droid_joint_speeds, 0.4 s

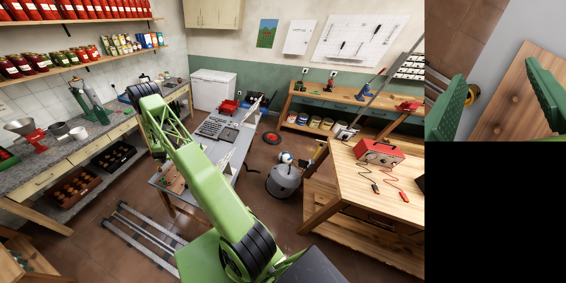R joints -11 63 108 29 -21 -7, 911 117 101, 47 -9 -88, -20 -98 -1, 66. Torso joints 893. Base. Camera 13 154 1041, 65 -36 -67, -49 -87 0

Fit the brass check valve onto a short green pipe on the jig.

[-0.18, 0.11, -0.10, 0.16, -0.05, -0.04, 0.36, 0.000, 0.000, 0.000, 0.000]
